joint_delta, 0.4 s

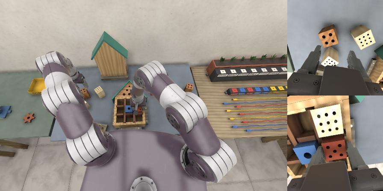R joints -41 61 19 84 0 16 32, 372 84 914, 0 0 -100, 17 -99 0, 55. L joints 37 62 19 58 0 41 -34, 464 497 975, 0 0 -100, 6 -100 0, 65. Torso joints 892. Base. Camera 9 10 1751, 49 5 -87, 11 -99 0

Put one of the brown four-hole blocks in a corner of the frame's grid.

R560427495546489534450510 L512579467426500524731500 B500500500
